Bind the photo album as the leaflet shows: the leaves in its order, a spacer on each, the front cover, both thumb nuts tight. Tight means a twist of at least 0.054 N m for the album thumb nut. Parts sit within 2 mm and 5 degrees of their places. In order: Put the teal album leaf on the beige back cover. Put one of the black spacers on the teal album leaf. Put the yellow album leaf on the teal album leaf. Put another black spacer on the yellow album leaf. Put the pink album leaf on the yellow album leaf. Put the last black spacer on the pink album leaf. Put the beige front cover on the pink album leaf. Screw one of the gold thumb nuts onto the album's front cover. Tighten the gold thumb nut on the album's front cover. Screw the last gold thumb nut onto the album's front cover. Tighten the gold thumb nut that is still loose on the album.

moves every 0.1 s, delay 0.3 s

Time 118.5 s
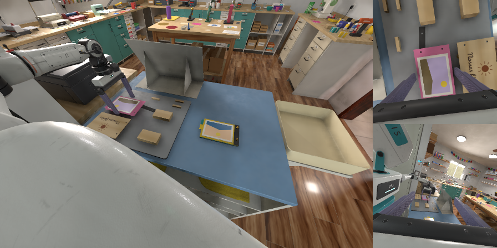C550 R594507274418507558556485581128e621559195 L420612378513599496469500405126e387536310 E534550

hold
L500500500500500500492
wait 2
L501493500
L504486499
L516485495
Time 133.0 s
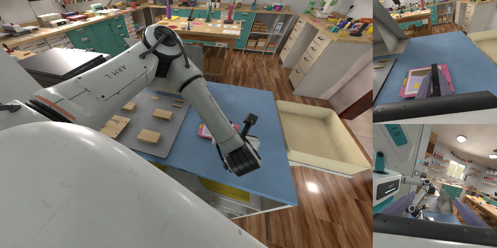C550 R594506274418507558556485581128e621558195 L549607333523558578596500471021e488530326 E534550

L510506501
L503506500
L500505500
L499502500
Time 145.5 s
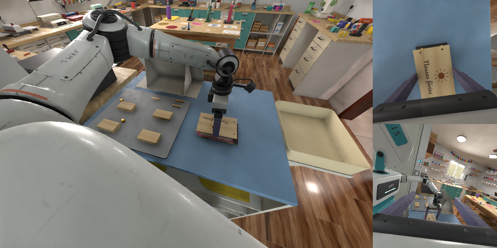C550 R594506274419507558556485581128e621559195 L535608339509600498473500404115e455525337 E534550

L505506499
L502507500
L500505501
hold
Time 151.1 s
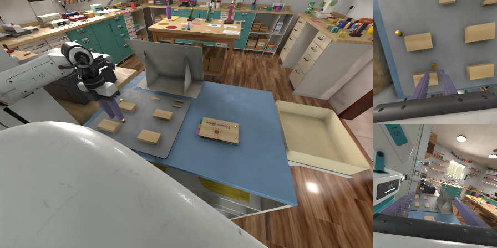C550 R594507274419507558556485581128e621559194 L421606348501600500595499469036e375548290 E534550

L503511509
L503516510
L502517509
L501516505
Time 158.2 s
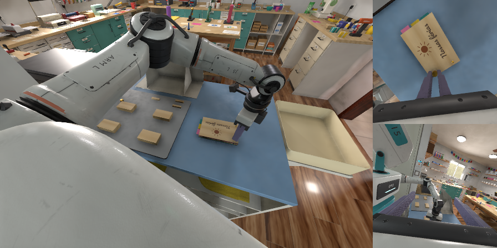C550 R594507274419507558556485581128e621559195 L554613325500600500573500569017e482525329 E534550

L499501501500558500500
L500501501500558500500
L500501501500558500500
L500501501500558500500e501501500
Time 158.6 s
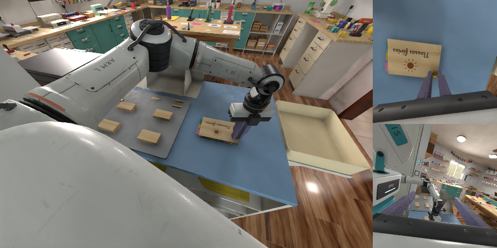C550 R594507274419507558556485581128e621559195 L554613325500600500597500477017e480528330 E534550

L500501501500558500500
L500501501500558500500
L500501501500558500500
L500501501500558500500
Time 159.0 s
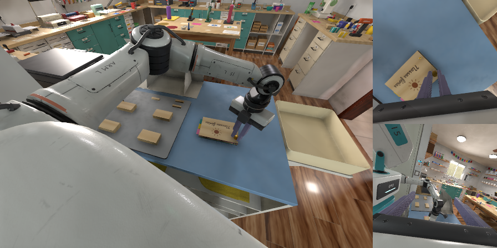C550 R594507274418507558556485581128e621559195 L554613325500600500544500410017e480530330 E534550

L501501501500558500500
L501501501500558500500
L501501501500558500500
L501501501500558500500
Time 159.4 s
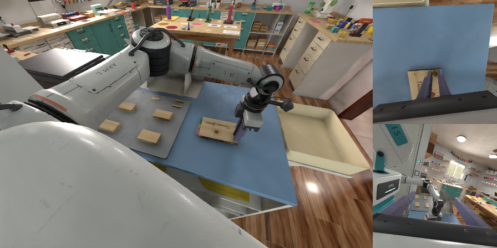C550 R594507274418507558556485581128e621559194 L554613325500600500469500405017e480531331 E534550

L501501501500558500500
L501501501500558500500
L501501500500558500500
L501501500500558500500e500501500
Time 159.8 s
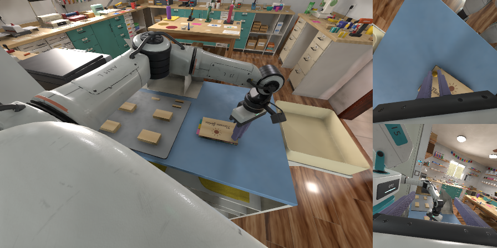C550 R594507274419507558556485581128e621559195 L554613325500600500404500473017e480533331 E534550

L501501500500558500500
L501502500500558500500
L501502500500558500500
L501501500500554500500
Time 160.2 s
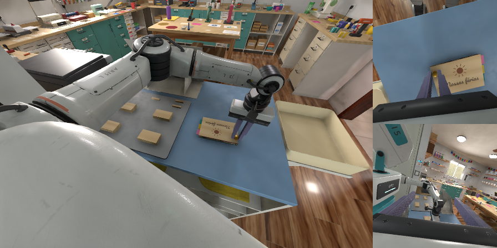C550 R594508274419507558556485581128e620559194 L554614325500600500418500557017e480535331 E534550

L500501500500534500500
L500501500500512500500
hold
hold
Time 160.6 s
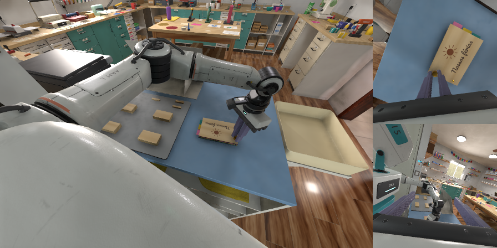C550 R594508274419507558556484581128e620559194 L554614325500600500479500598017e480536331 E534550

L501502500500500500514
L500502500500500500508
hold
hold
hold
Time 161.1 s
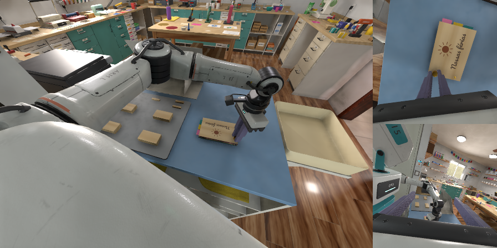C550 R594508274419507558556485581128e620559194 L554614325500600500490500599017e480536331 E534550

L501500500
L501499499500495500500
L500499500500475500500
L500500500500453500500
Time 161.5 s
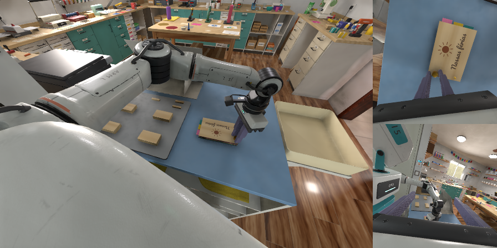C550 R594508274418507558556485581128e620559194 L554615325500600500490500599025e480536331 E534550

L500500500500443500500
L500500500500441500500
L500499500500440500500
L500499500500440500500
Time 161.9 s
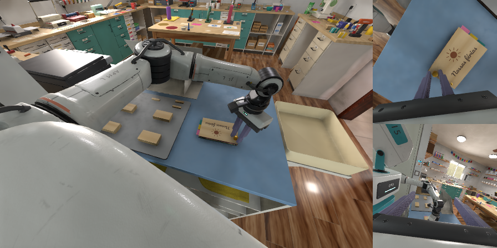C550 R594508274418507558556485581128e620559194 L554615325500600500436500577025e480536331 E534550

L500500500500441500500
L500500501500441500500
L500500501500441500500e499496500
L500500500500441500500
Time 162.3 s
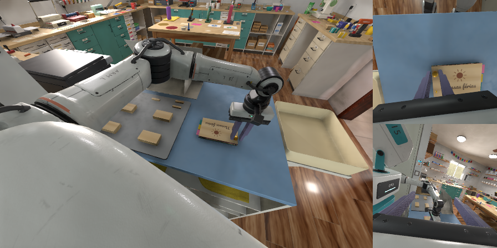C550 R594508274418507558556485581128e620559194 L554614325500600500400500497025e480536331 E534550

L500500499500441500500
L500500500500441500500
L500500500500441500500
L500500500500440500500
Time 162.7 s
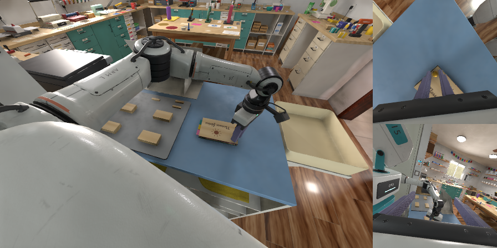C550 R594508274418507558556485581128e620559194 L554614325500600500431500427025e480535331 E534550

L500500500500440500500
L500500500500441500500e502493499
L500500500500441500500
L500499500500441500500
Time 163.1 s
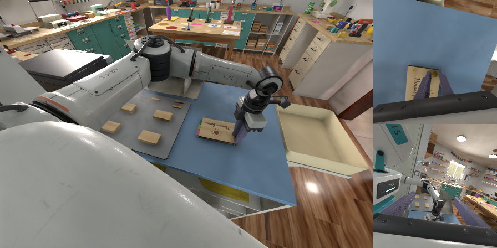C550 R594508274419507558556485581128e620559194 L554614325500600500514500401025e480535331 E534550

L499500500500441500500
L500500500500441501500
L500500500500441501500
L500500500500445500485
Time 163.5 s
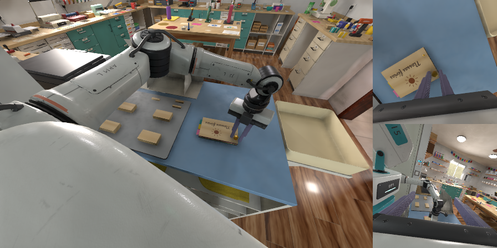C550 R594507274418507558556485581128e620559194 L554614325500600500586500449025e480532331 E534550

L500500500500465500500
hold
hold
hold
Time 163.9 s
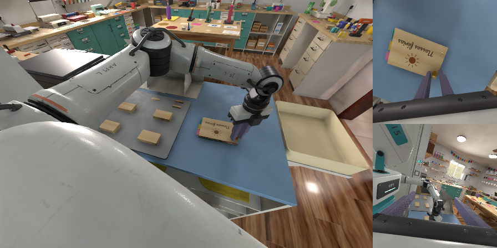C550 R594507274418507558556485581128e621559194 L554614325500600500595500532025e480531330 E534550

hold
L500500500500504500500
L500500500500525500493
L500500500500547500500
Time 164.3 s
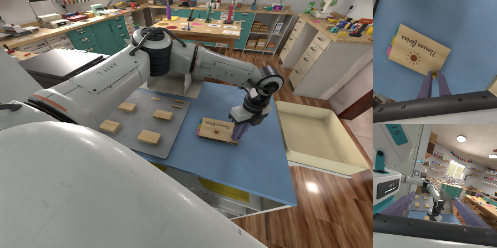C550 R594507274418507558556485581128e620559194 L554614325500600500594500533017e481531330 E534550

L500500500500557500500
L500500500500559500500
L500500500500559499500
L500500500500559500500
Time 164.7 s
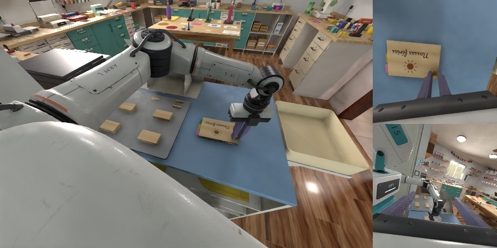C550 R594507274418507558556485581128e620559194 L554614325500600500597500475017e481532330 E534550

L500500500500559500500
L500500500500559500500
L500500500500559500500
L500500500500560500500e501500500
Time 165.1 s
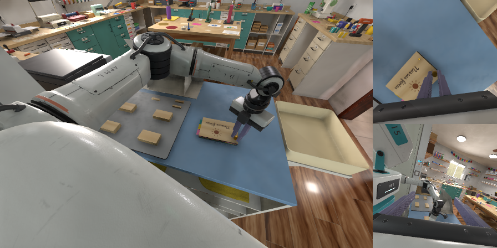C550 R594507274419507558556485581128e620559194 L554614325500600500541500409017e480533331 E534550

L500500500499560500500
L500500500499559500500
L500500500500559500500
L500500500500559500500
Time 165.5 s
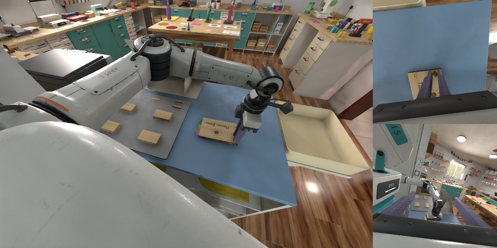C550 R594508274418507558556485581128e620559194 L554614325500600500464500407017e480534331 E534550

L500500500500559500500
L500500500500559500500
L500501500500560500500
L500501500500560500500
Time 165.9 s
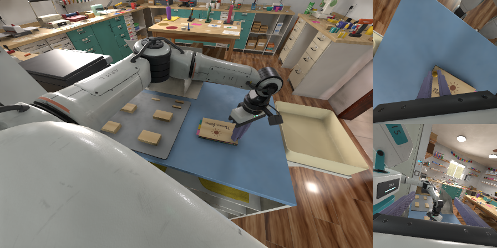C550 R594508274419507558556485581128e620559194 L554614325500600500405500470017e480536331 E534550

L500501500500559500500
L500501500500559500500
L500501500500559500500e501499501
L500501500500555500500
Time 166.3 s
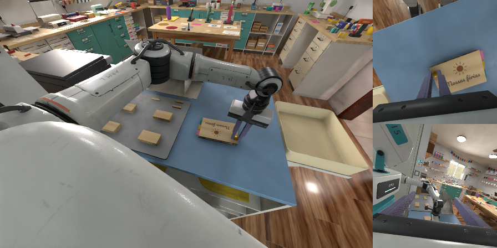C550 R594508274419507558556485581128e620559194 L554614325500600500417500556017e480537331 E534550

L500501500500534500500
L500501500500512500500
hold
hold
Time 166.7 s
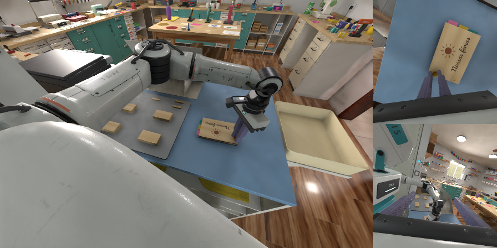C550 R594508274419507558556485581128e620559194 L554615325500600500485500599017e480537331 E534550

L500501500500500500514
L500501500500500500508
hold
hold
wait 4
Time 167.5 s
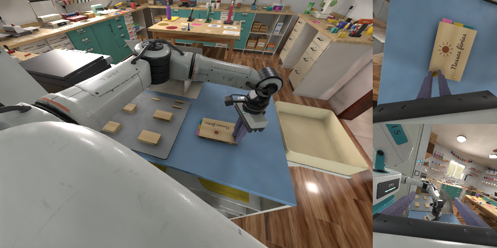C550 R594508274419507558556485581128e620559194 L554615325500600500489500599017e480537331 E534550

L500499500500496500500
L500499500500475500500
L500499500500453500500
L500500500500443500500
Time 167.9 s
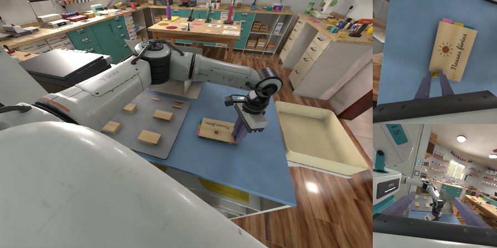C550 R594508274419507558556485581128e620559194 L554615325500600500488500599025e480537331 E534550

L500500500500441500500
L500500500500440500500
L500500500500440500500e502495499
L500500500500441500500
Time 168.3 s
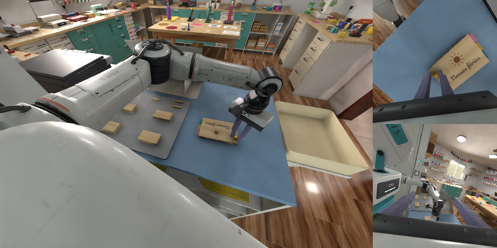C550 R594508274419507558556485581128e620559194 L554615325500600500420500561025e480537331 E534550

L500499500500441500500
L500499500500441500500
L500500500500441500500
L500500500500441500500
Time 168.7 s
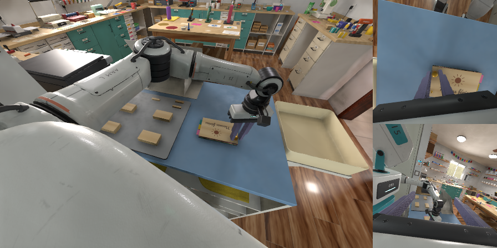C550 R594508274419507558556485581128e620559194 L554614325500600500403500475025e480535331 E534550

L500500500500441500500
L500500500500441500500
L500500500500441500500
L500500500501440500500
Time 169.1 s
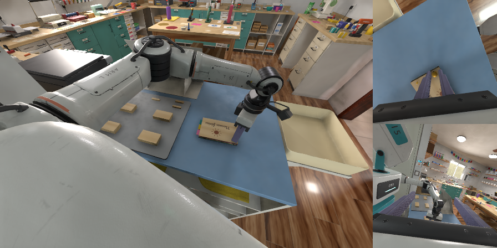C550 R594508274419507558556485581128e620559194 L554614325500600500459500409025e480535331 E534550

L500500500501440500500e502494499
L500500500500441500500
L500500500500441500500
L500500501500441500500
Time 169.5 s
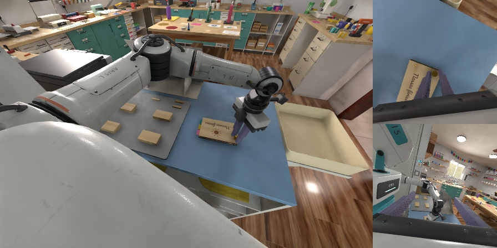C550 R594508274419507558556485581128e620559194 L554614325500600500536500407025e480534331 E534550

L500500500500441500500
L500500500500441500500
L500500500500445500485
L500500500500465500500
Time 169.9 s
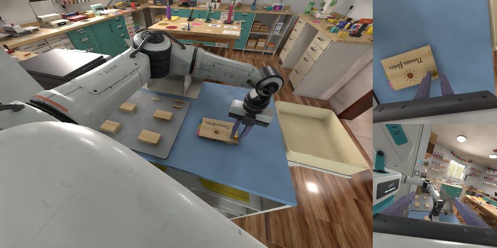C550 R594508274418507558556485581128e620559194 L554614325500600500595500469025e480532330 E534550

hold
hold
hold
hold
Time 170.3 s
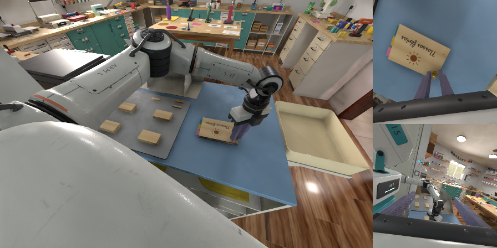C550 R594508274418507558556485581128e620559194 L554614325500600500594500533025e480531330 E534550

L500500500500504500500
L500500500500525500492
L500500500500547500500
L500500500500557500500
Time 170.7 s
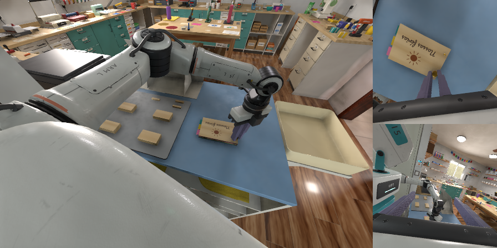C550 R594508274418507558556485581128e620559194 L554614325500600500595500532017e480531330 E534550

L500500500500559500500
L500500500500559500500
L500500500500559500500e500499500
L500500500500559500500
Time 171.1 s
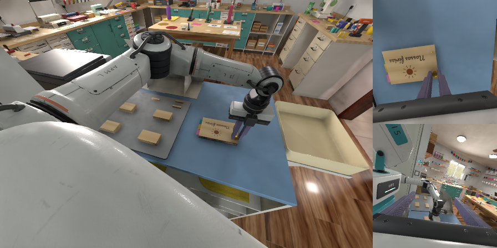C550 R594508274418507558556485581128e620559194 L554614325500600500593500464017e480532331 E534550

L500500500500559500500
L500500500500559500500
L500500500500560500500
L500500500499560500500
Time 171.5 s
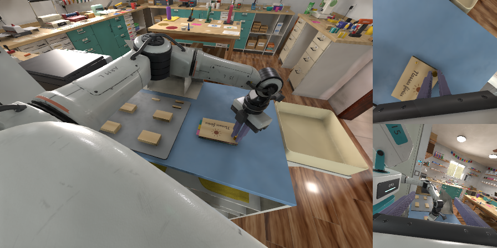C550 R594508274419507558556485581128e620559194 L554615325500600500530500405017e480534331 E534550

L500500500500559500500
L500500500500559500500
L500500500500559500500
L500500500500559500500
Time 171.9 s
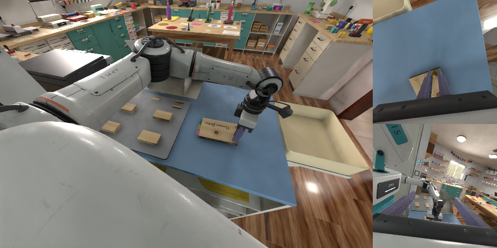C550 R594508274419507558556485581128e620559194 L554615325500600500444500417017e480535331 E534550

L500500500500559500500
L500500500500559500500
L500500500500560500500
L500500500500560500500
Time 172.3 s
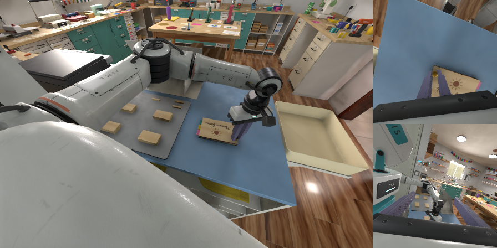C550 R594508274419507558556485581128e620559194 L554615325500600500400500492017e480536331 E534550

L500500500500559500500
L500500500500559500500e501499500
L500500500500555500500
L500500500500534500500
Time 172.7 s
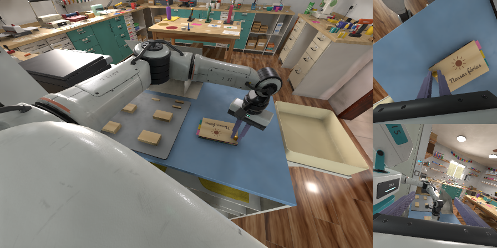C550 R594508274419507558556485581128e620559194 L554615325500600500432500573017e479537331 E534550

L500500500500512500500
hold
hold
L500500500500500500515
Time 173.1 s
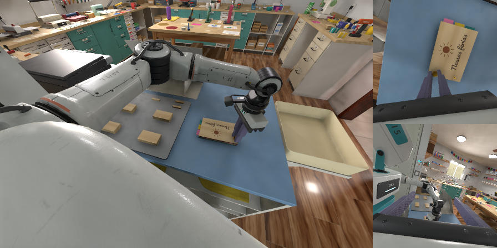C550 R594508274418507558556485581128e620559194 L554615325500600500489500599017e479537331 E534550

L500500500500500500508
hold
hold
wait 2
L500500500500496500500
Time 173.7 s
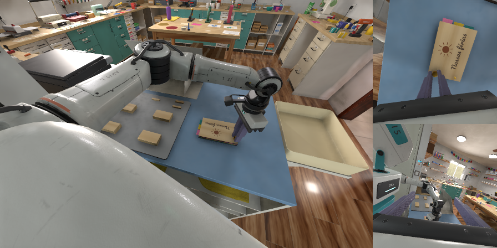C550 R594508274418507558556485581128e620559194 L554615325500600500489500599032e479537331 E534550

L500500500500475500500
L500500500500453500500
L500500500500443500500
L500500500500441500500
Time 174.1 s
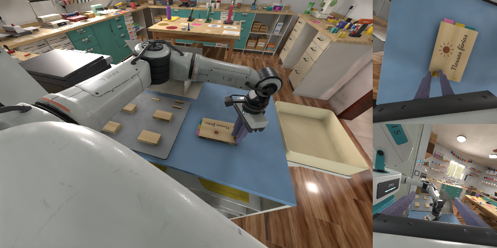C550 R594508274419507558556485581128e620559194 L554615325500600500482500598025e479537331 E534550

L500500500500441500500e500494499
L500500500500441500500
L500499500500441500500
L500500500500440500500
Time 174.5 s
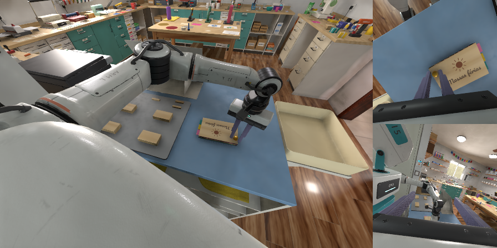C550 R594508274418507558556485581128e620560194 L554615325500600500414500551025e479537331 E534550

L500500500500440500500
L500500500500441500500
L500499500500441500500
L500500500500441500500
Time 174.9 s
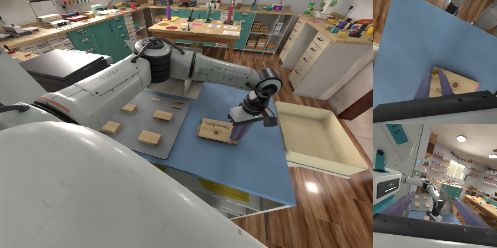C550 R594509274419507558556485581128e620560194 L554615325500600500411500454025e480536331 E534550

L500500500500441500500
L500500500500441500500
L500500500500441500500e499496500
L500500500500441500500
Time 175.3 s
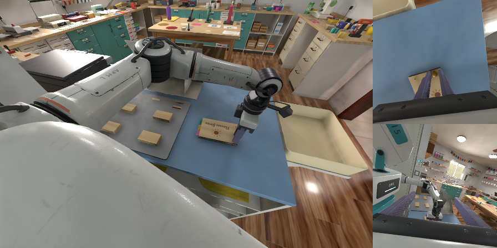C550 R594509274419507558556485581128e620560194 L554615325500600500480500402025e480535331 E534550

L500500500501441500500
L500500500500440500500
L500500500500440500500
L500500500500441500500e502495499
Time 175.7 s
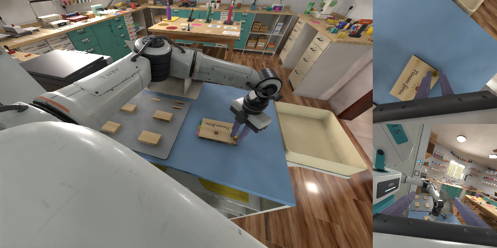C550 R594509274418507558556485581128e620560194 L554615325500600500564500423025e480534331 E534550

L500500500500441500500
L500499500500445500485
L500500500500466500500
L500500500500488500500
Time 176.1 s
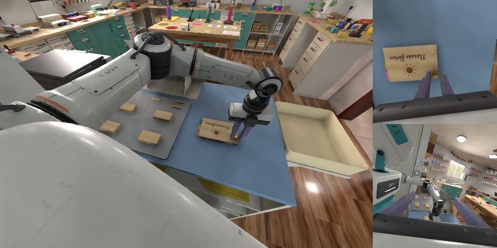C550 R594508274419507558556485581128e620559194 L554614325500600500600500503025e480532331 E534550

hold
hold
hold
L500500501500504500500
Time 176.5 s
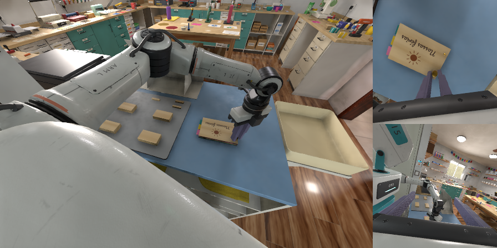C550 R594508274419507558556485581128e620559194 L554614325500600500594500533017e480531330 E534550

L500500501500525500492
L500500500501547500500
L500500500501557500500
L500500500500559500500
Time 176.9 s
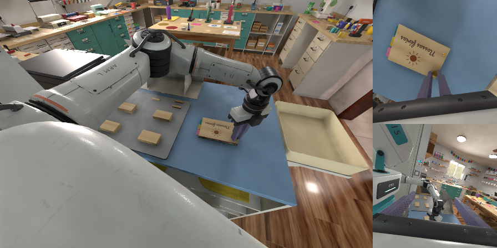C550 R594508274418507558556485581128e620559194 L554614325500600499597500526017e480532331 E534550

L500500500500559500500
L500500500500559500500
L500500499500560500500
L500500499500560500500
